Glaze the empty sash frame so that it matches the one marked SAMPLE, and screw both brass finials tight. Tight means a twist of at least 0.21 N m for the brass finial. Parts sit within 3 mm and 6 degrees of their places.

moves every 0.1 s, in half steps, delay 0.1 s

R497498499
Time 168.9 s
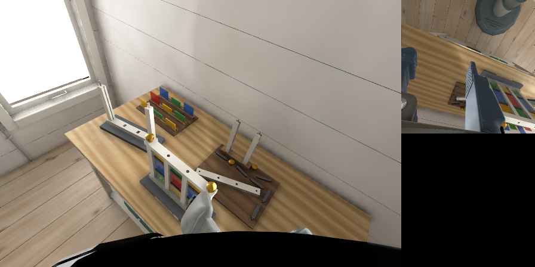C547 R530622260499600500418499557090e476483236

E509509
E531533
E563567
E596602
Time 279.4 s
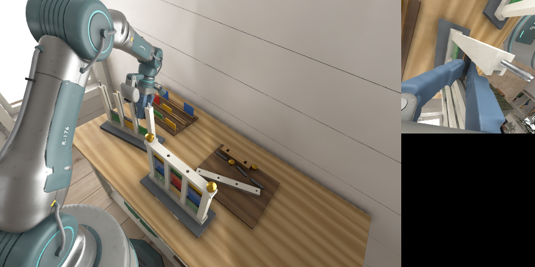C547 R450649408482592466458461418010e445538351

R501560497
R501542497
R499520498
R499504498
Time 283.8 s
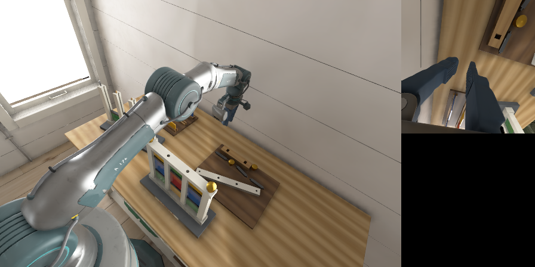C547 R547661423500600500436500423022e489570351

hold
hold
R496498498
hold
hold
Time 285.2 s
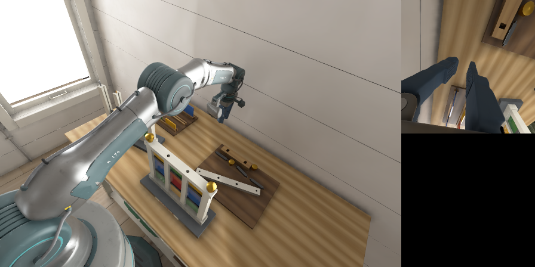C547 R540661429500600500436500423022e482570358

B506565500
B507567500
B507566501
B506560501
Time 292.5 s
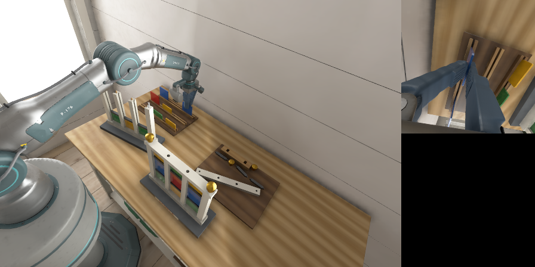C547 R499674464500600500436500423004e444576393

hold
hold
hold
R499478498
R496452498
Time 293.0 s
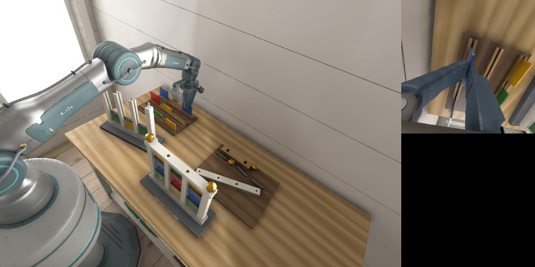C547 R499674464500600500436500423003e444576393

R491418495
R481398490502498499500
R462392482
R440398474500498500500
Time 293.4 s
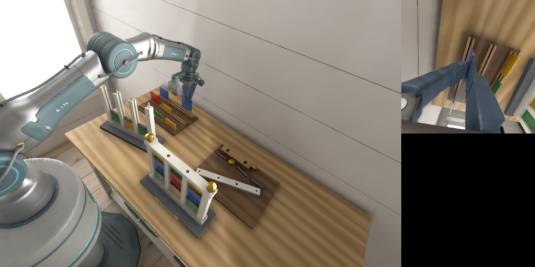C547 R497660463500600500436500423003e441567390

R418414466498494501500
R405428459497490503500
R398440456497490502500
R396446456498492501500
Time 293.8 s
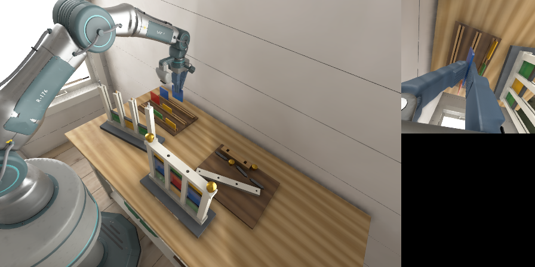C547 R483643457500600500439500421003e431545383

R395448456498492501500
R394446455497492502500
R396446456497494502500
R395446455497494502500
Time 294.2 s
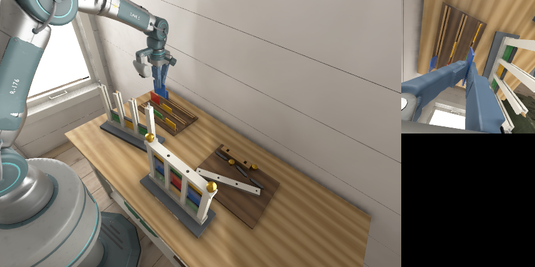C547 R462632448500600500444500417003e417528373

R395446454498492501500
R395446456499492503500
R396448454498492504500
R396448456497492502500
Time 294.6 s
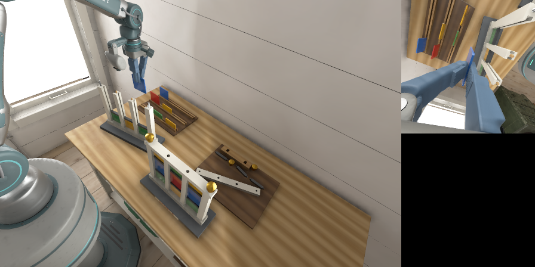C547 R441621439500600499448499414003e405517361

R398448458497492502500
R406450459499494503500
R427462467499496503500
R449472477499496503500
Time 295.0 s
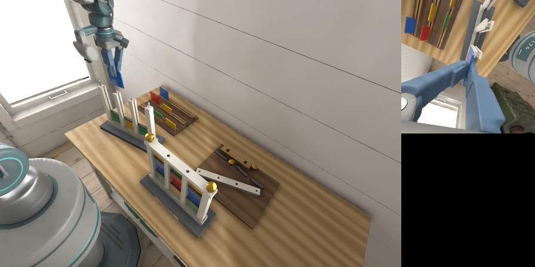C547 R421611431500600498453498412003e394510348

R474486489
R491494496
hold
hold
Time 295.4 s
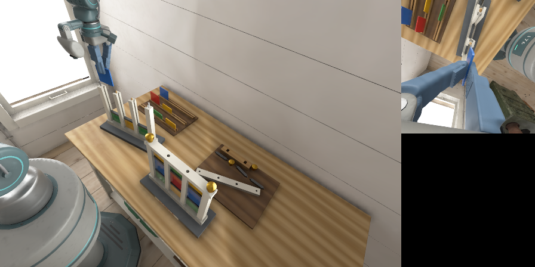C547 R414608428499600498454498411003e392508344

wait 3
R501496497
hold
hold
R501498497
hold
hold
R499512498
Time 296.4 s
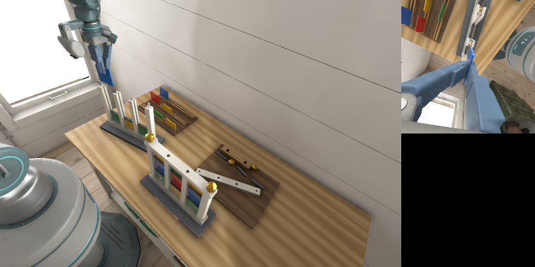C547 R414608428499600498454497411003e392508344

R499528498
R501536497
R501534497
R501532497
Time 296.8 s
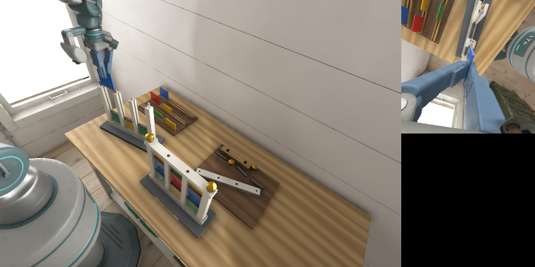C547 R414614428499600498454497411003e392509346

R499534498
R499548498
R499566498
R501580497
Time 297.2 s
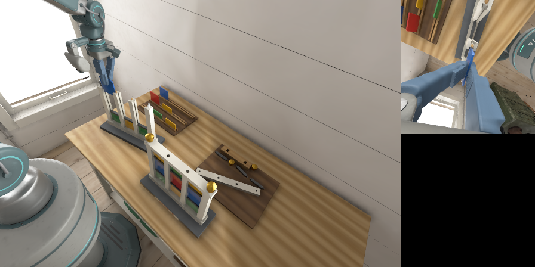C547 R414623428499600498454497411003e393510349

R501586497500500500500
R501584497
R499578498
R498560496
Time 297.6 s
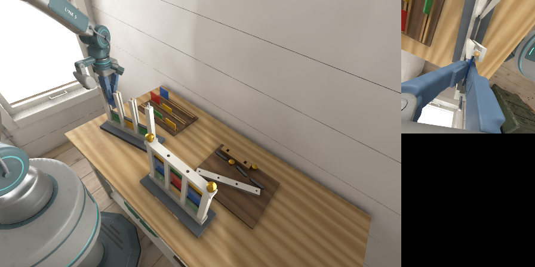C547 R414640428498600497454497411003e396514358

R498540496
R501518497
hold
R501498497
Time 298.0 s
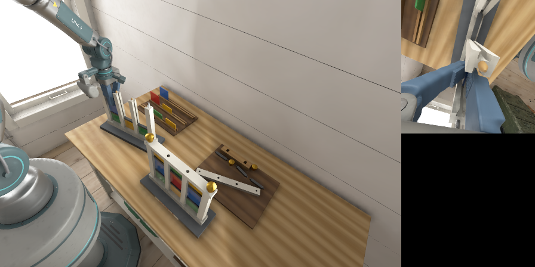C547 R414648428499600497454497411003e397517364

hold
hold
R499496498500500500508
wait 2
R501498497
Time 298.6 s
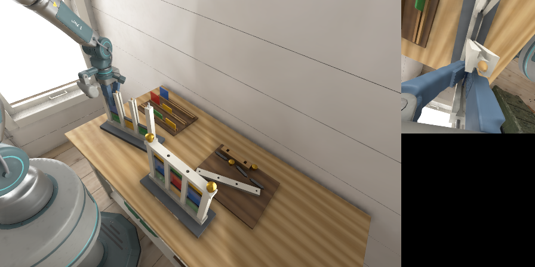C547 R414648428499600497454497411011e397517364

hold
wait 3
R498480496
R498458496
R500424496
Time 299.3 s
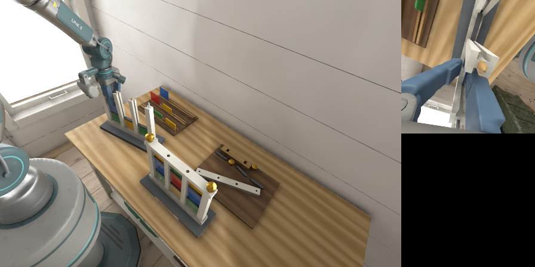C547 R414647428498600497454497411014e397517363

R502406499500502500500
R511404512500504500500
R524428533500506500508
R543482559500508500500
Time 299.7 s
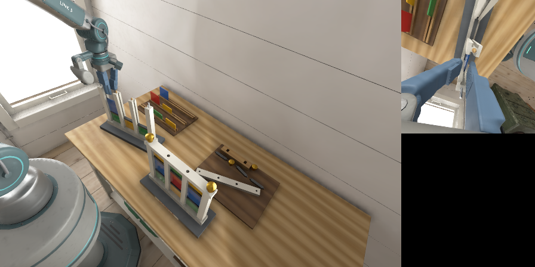C547 R415631429499600498453498412014e395512354

R557534579500510500500
R564564588502512499500
R565566590502512499500
R565564587503510498500
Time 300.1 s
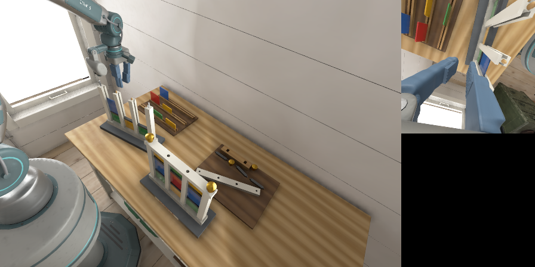C547 R425633443498600498447497415022e401519367

R564566587503510498500
R564568587503510498500
R565566589503510498500
R565564586503510498500
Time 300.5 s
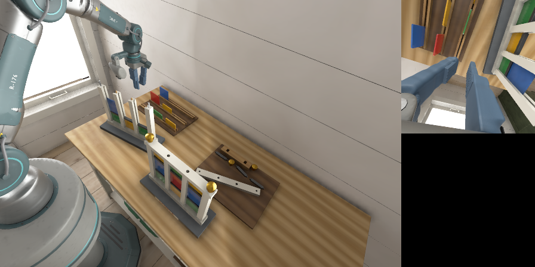C547 R438647461499600498441498419022e409535384

R560560580503510498500
R546550563503508498500
R532534543504506499500
R517516520
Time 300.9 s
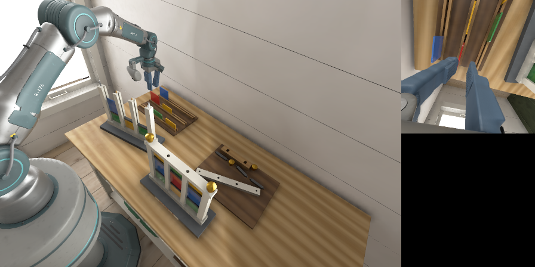C547 R449659478500600498436498423022e417555397

hold
hold
hold
hold
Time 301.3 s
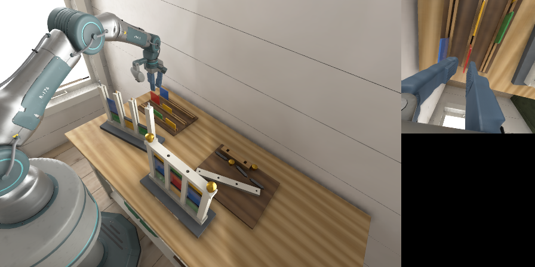C547 R451661480500600500435500424022e418558399

R500512497
R500528497
R502544499
R503546500
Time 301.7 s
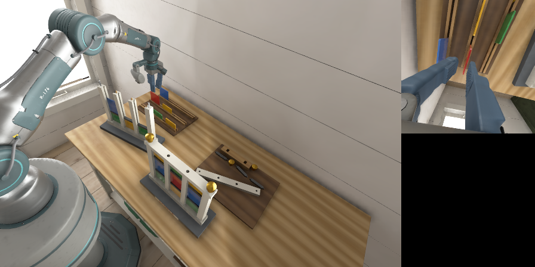C547 R451664480500600500435500424022e418560400

R502540499
R502532499
R500516497
R500506497
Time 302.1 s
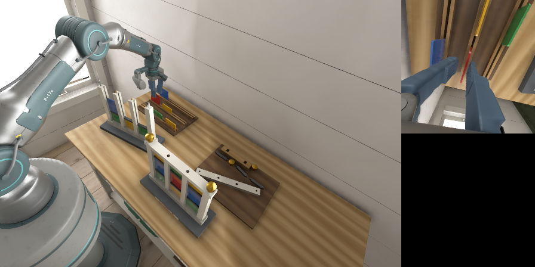C547 R452673481500600500435500424022e419565402

hold
R500496497500500500484
hold
hold
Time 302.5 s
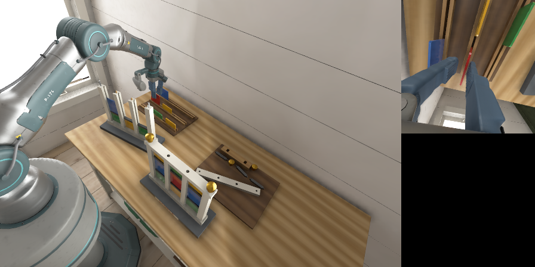C547 R452674481500600500435500424021e419565402

hold
hold
R499496498502500499497
hold
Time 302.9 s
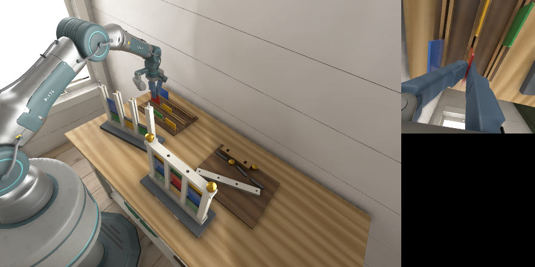C547 R452674481500600500435500424003e419565402

hold
R502498499
hold
R502486499
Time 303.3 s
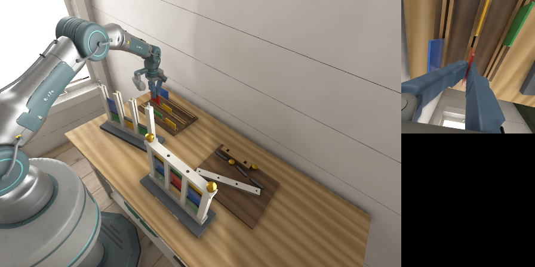C547 R452674481500600500435500424003e419565402

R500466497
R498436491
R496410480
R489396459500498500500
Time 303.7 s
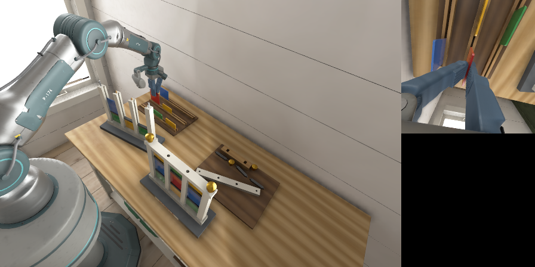C547 R452668480500600500435500424003e419561400

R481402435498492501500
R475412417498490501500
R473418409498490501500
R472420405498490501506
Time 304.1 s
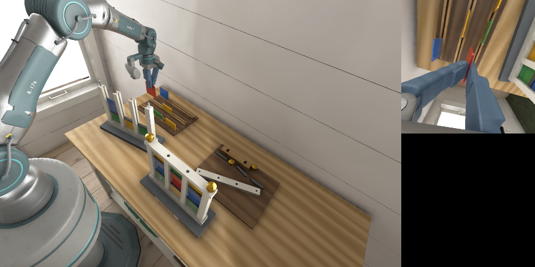C547 R448649469500600500439500421000e415543389

R472422403496490501500
R474426406496490501500
R483450437
hold
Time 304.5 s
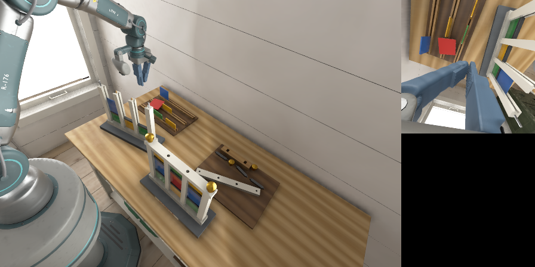C547 R443633451500600500444500417002e409525373

R499500496497500502500
hold
hold
R516504485500514500513
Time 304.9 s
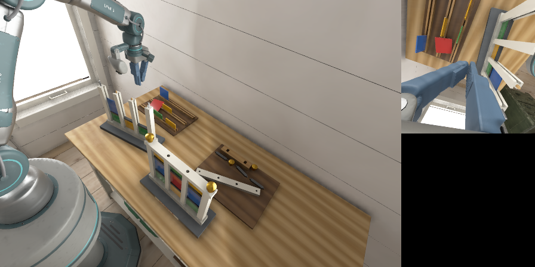C547 R442631448499600499445498416002e408523370

R539512472498532501500
R568524455496554505500
R588530444495570507500
R600536436496580507500
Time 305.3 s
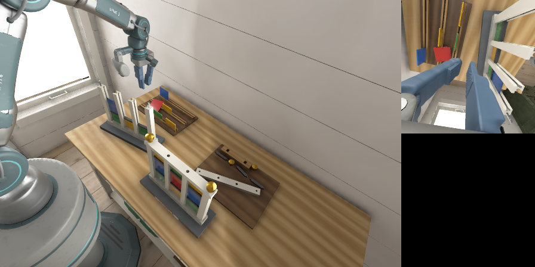C547 R449634443498600498429497429015e412524370

R601536433497582508500
R601536432498582508500
R602536433498582506500
R604538434499584506500
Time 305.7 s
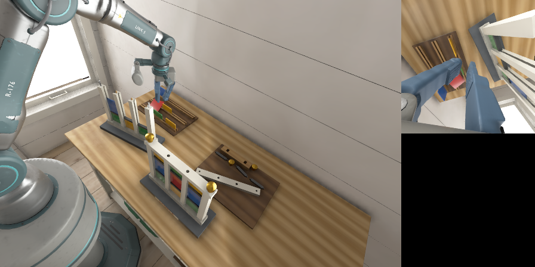C547 R469642430490600498403490479015e425528367

R602538436501584508500
R603536437503582508500
R602536436503582505500
R604536436504582505500
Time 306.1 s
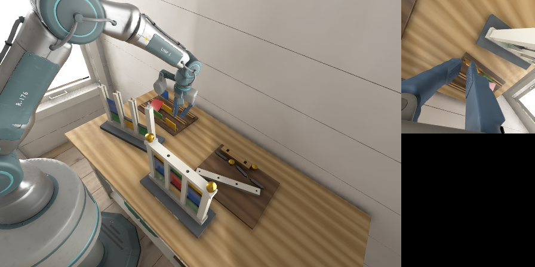C547 R491650417485599506409484537015e439534362

R604536436506584503500
R605536438507584502500
R603536437506582503500
R604536437508582503500
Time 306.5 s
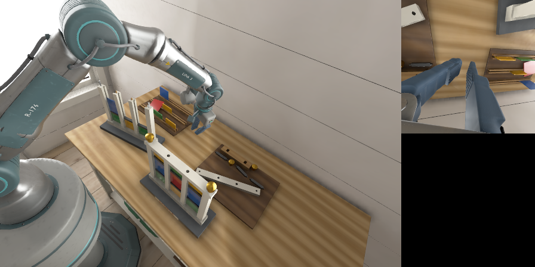C547 R512658405488598517446479581015e451540354

R605536437509584500500
R605534438509584499500
R606534437508582497500
R608536436508582496500
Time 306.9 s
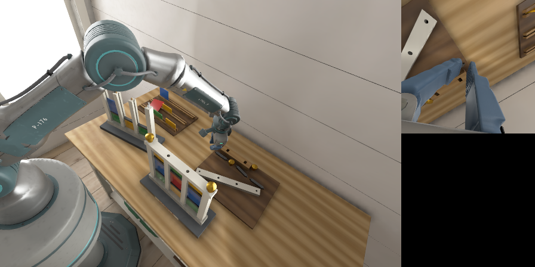C547 R534666392499596526501474596015e462548346

R608536435507584493500
R602532438506582492500
R597530443505576493500
R577524453504560492500
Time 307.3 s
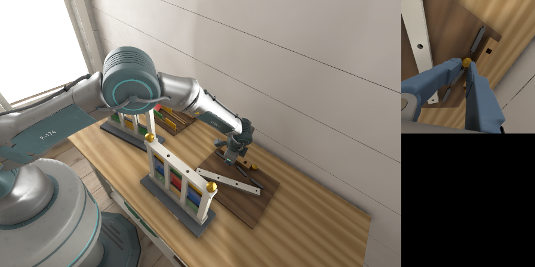C547 R556674379516595527553469579015e470557340

R554516468502542493500
R525504485500522494500
hold
hold
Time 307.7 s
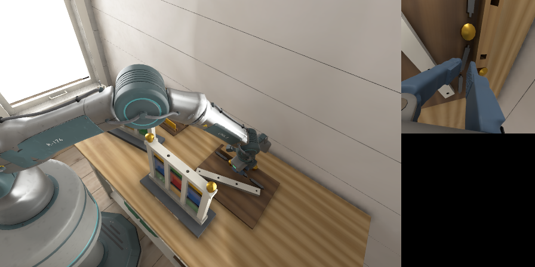C547 R568678371527594521575466557015e474563338

R497494500
hold
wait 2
R496496502
hold
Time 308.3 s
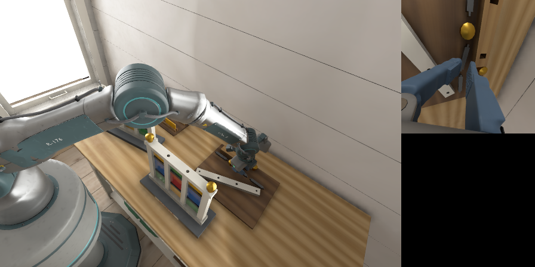C547 R568678371528594521574465557015e474563338

R496496502
hold
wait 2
R498508506
R499522512500498500500
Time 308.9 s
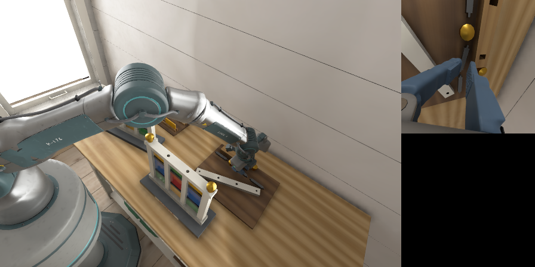C547 R568678372528594521574465557015e473563339

R498534509
R499536502
R498528499
R496520499
